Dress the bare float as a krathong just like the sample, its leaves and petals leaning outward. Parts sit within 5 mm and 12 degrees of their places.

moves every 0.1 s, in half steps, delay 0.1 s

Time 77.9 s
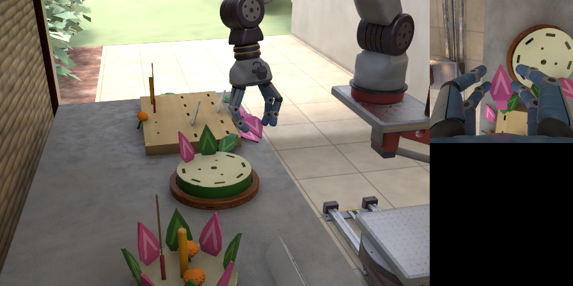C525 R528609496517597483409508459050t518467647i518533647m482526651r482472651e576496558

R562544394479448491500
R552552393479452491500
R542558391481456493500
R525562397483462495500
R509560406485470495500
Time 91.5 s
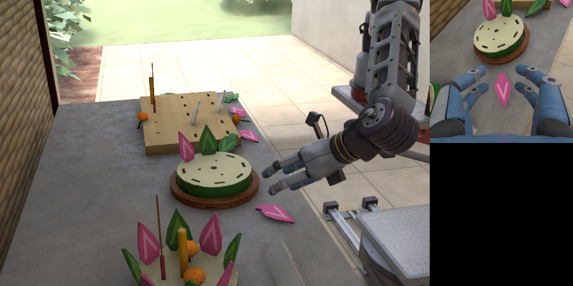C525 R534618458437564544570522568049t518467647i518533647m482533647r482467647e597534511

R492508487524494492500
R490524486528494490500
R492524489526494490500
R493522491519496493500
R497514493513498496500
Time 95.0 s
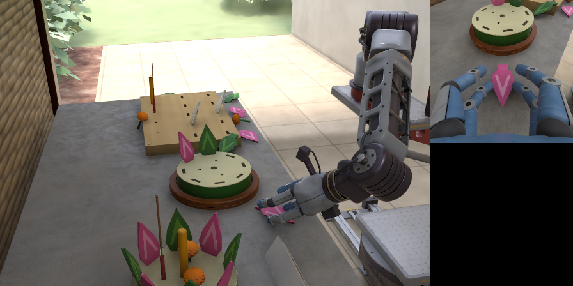C525 R532634455441560554568501573049t518467647i518533647m482528649r482476651e594559504

R497468504489510504500r499510498
R497462506478522511500r499510498
R494460509467534517500m501491498r499510498
R492462515460542520500m501491498r499509498
R489464518458546522500
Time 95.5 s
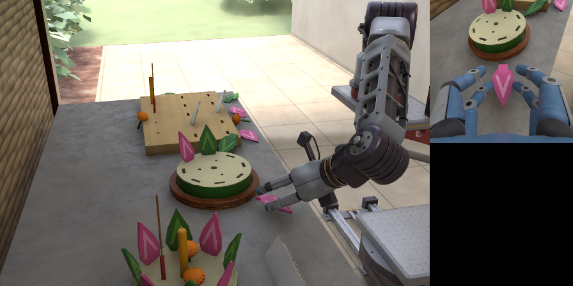C525 R531627456445564553578518559049t518467647i518533647m482529649r482477651e593550507

R486468522458548522500
R486472522460550522500
R486474522460550522500
R486476522462552522500
R486476522462554522500
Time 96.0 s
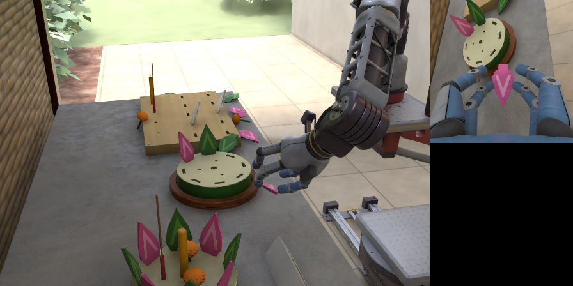C525 R529619462453572551587548511049t518467647i518533647m482529649r482477651e589538512

R486480522464554521500
R486480522464554521500
R486482522467556519500
R486482522467558519500
R484484522469558519500
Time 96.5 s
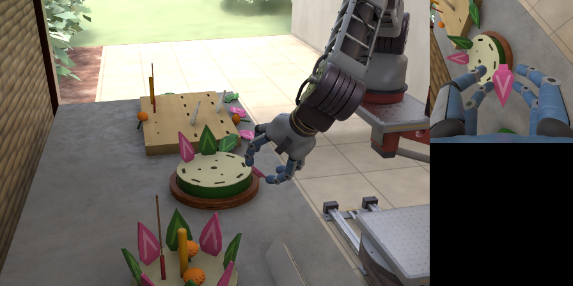C525 R526615467463579549568559456049t518467647i518533647m482529649r482477651e585530518

R486484522471558520500
R486486522473560518500
R486484524473562518500
R486486522475562518500
R486486522477562519500
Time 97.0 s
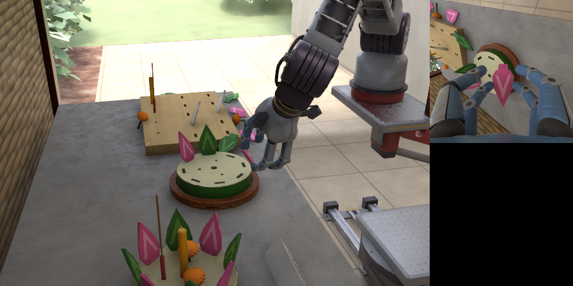C525 R522611473474586545519550415049t518467647i518533647m482529649r482477651e581525523

R486488522479562517500
R484488524479562515500
R484488524481564515500
R486488524481564515500
R486490524483564516500
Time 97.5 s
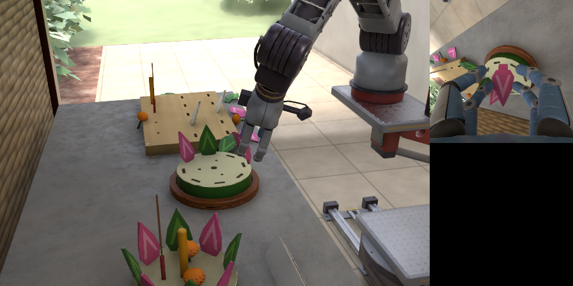C525 R519608478484589542469536412049t518467647i518533647m482529649r482477651e577521529

R486488526486564514500
R484492526488566514500
R484490526490566513500
R484492526490568513500
R484492526492568513500
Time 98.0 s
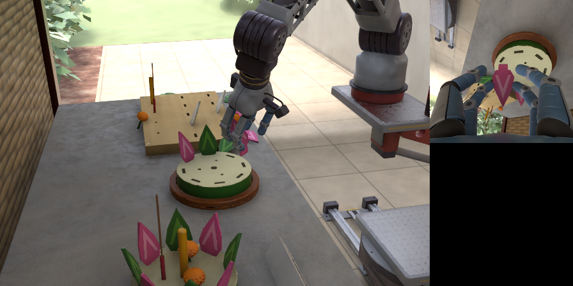C525 R516606485495592538422520440049t518467647i518533647m482529649r482477651e572518534

R483494528494568511500
R483496528494566511500
R481496531496566512500
R481498531498568510500
R478504533501568508500
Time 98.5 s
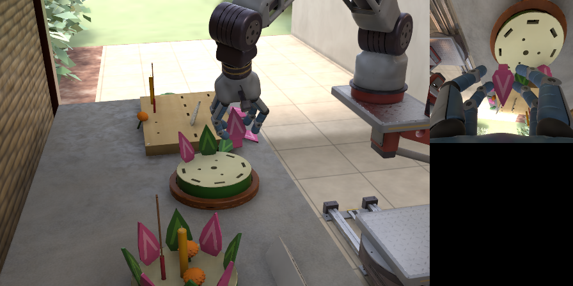C525 R512604492507594533400508499049t518467647i518533647m482529649r482477651e567517539

R480508533503566509500
R483514530503562509500
R486522524503556507500
R492526515503544505500
R495526507504534503500
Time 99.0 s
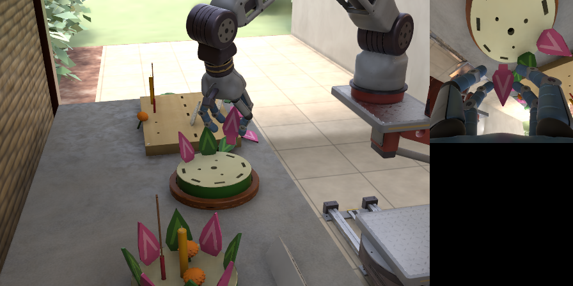C525 R508608499517594529411502545049t518467647i518533647m482529649r482477651e562519543

R498524502502520502500
R500522502
R500514500
hold
hold
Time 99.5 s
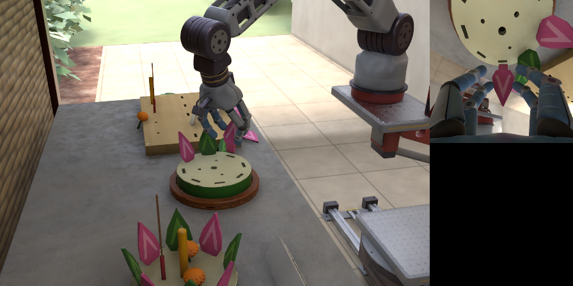C525 R508613499519594528417500556049t518467647i518533647m482529649r482477651e560521543

hold
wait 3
R500500498500500498500
R497502495501500496500
R495506495501502494500
R493506495501502492500
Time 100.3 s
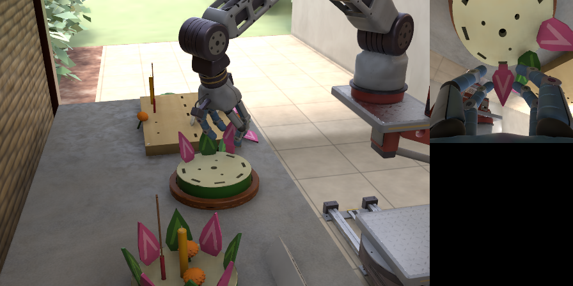C525 R508613498521593529417502556049t518467647i518533647m482529649r482477651e559523542

R497506495499502494500
R498506498
R502506502
R501506504
R501506504
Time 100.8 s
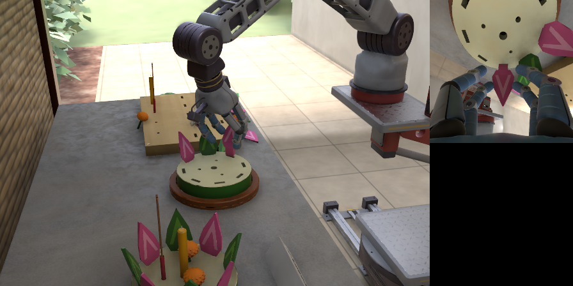C525 R507615498524593528418504557049t518467647i518533647m482529649r482477651e558525542

R500508502
R500512500
R500512500
R500512500
R500512500
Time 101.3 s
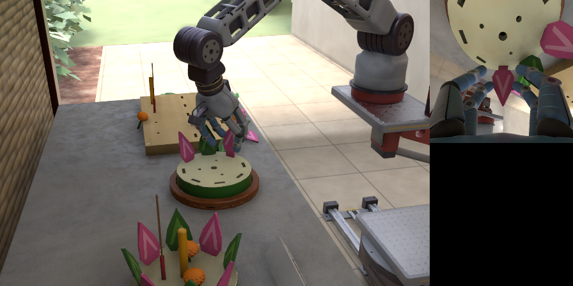C525 R507617499524593528418504557049t518467647i518533647m482529649r482477651e557526542

R500512500
R500512500
R500510500
hold
hold
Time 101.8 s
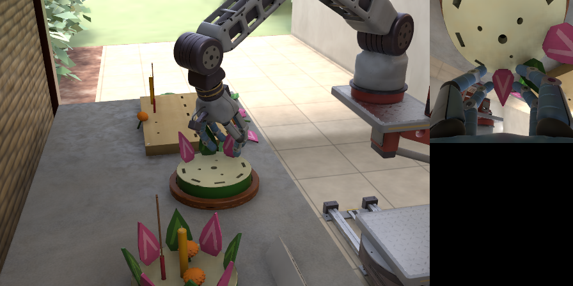C525 R507620499524593528418504557049t518467647i518533647m482529649r482477651e557527541

hold
Rm500503500r500490500
Rm500505500
Rm500506500r500490500
Rm500503499r500495498
Rm500500498r500496498
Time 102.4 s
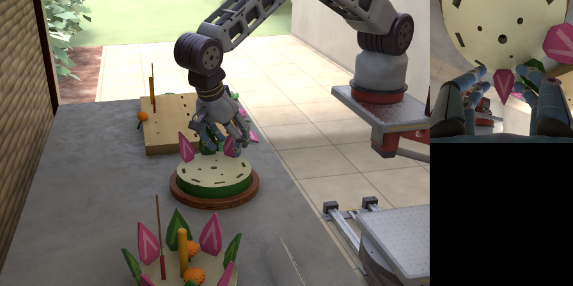C525 R507620499524593528418504557049t518467647i518533647m482533649r482467651e557527541

Rr500497498
Rr500499498
Rr500501498
Rr500502498
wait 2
R500490500m500501499
R500478500
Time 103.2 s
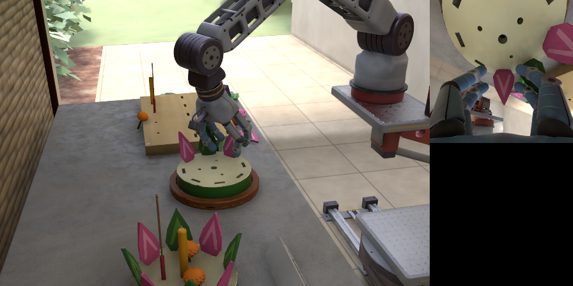C525 R507620499524593528418504557049t518467647i518533647m482532647r482467647e557526541

R499462504
R500456510498500502500
R503450535491498507500
R504448561486498510500
R505452592479498515500
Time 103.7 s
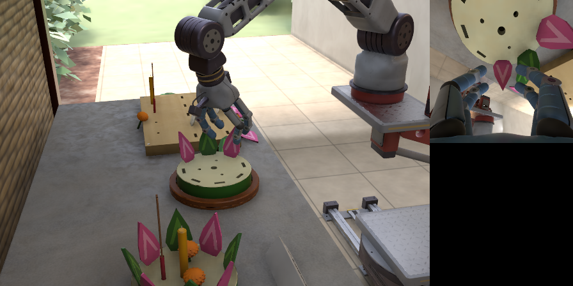C525 R508608505520595523417504556049t518467647i518533647m482533646r482467647e561514549

R505468608475496518500
R506486612474496520500
R506510600477496519500
R505534580479496515500
R504550563482498513500
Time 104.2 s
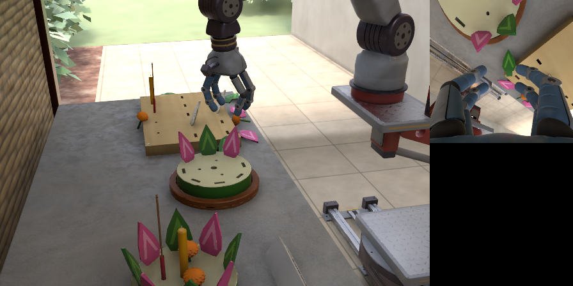C525 R509606527505600505415502553049t518467647i518533647m482533646r482467647e573492570

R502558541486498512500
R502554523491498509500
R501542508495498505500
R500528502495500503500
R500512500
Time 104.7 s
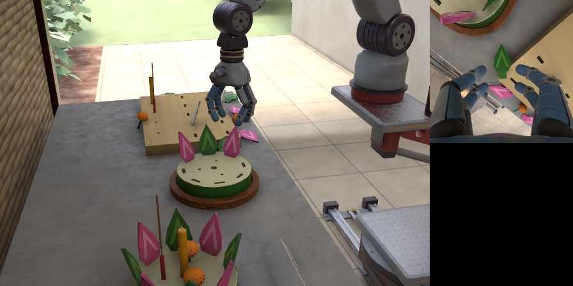C525 R510618535498600496414500552049t518467647i518533647m482533646r482467647e571492573

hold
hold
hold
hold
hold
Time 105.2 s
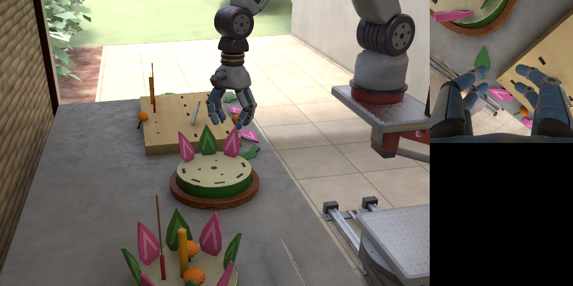C525 R510619535497600495414500552049t518467647i518533647m482533646r482467647e571492573

R502500500496498497500
R506500499491494494500
R510498500479490491500
R512496498470486487500
R516496499455484489500
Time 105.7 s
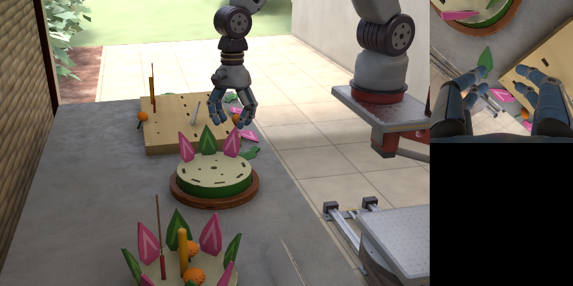C525 R511619534502599485412509547050t518467647i518533647m482533646r482467647e570491576

R519498495444484495500
R521498497442488507500
R521498495447494516500
R521496495455500525500
R519496495469508531500
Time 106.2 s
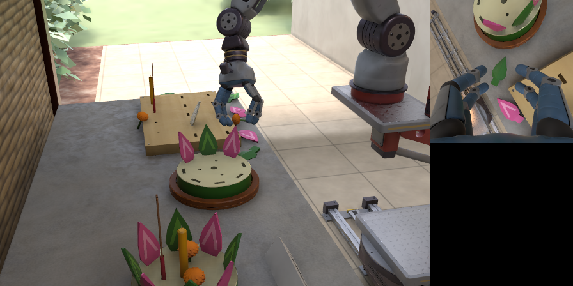C525 R516618532501584446408522531050t518467647i518533647m482533646r482467647e570489585

R519496495478512533500
R521498493486514534500
R520496491497516532500
R520496491507520532500
R518496491512518526500
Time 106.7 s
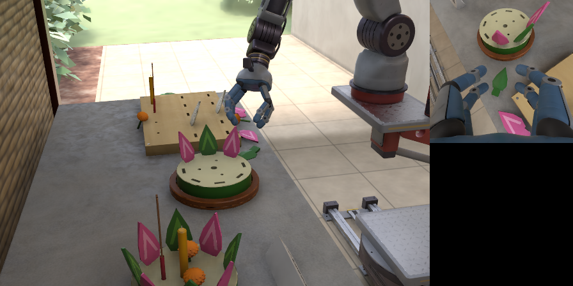C525 R520617530473574438408500540050t518467647i518533647m482533646r482467647e577485584

R519496493517518523500
R515494492516514517500
R513496494513510510500
R505500497508504503500
R502498498504502501500
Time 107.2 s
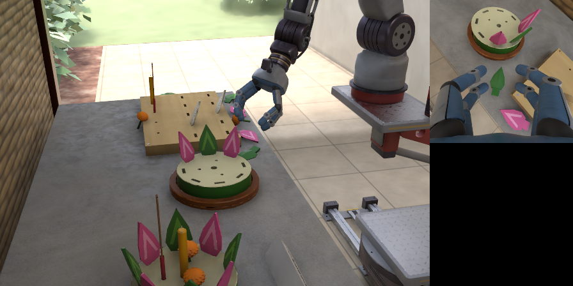C525 R524616529455575451415481549050t518467647i518533647m482533646r482467647e585483580

hold
hold
hold
R502508502498504498500
R503514505497508493500
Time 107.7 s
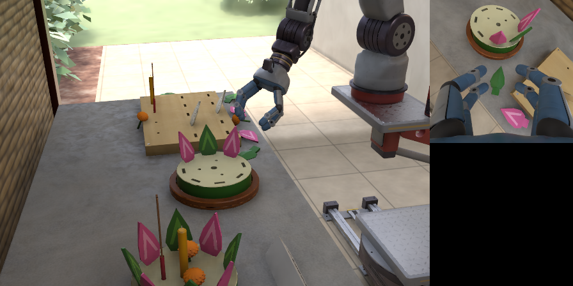C525 R524616529455575452415481550050t518467647i518533647m482533646r482467647e585483579

R505522509494516487500
R504526511491522482500
R506530511489526480500
R507526509491524482500
R505520507494516487500
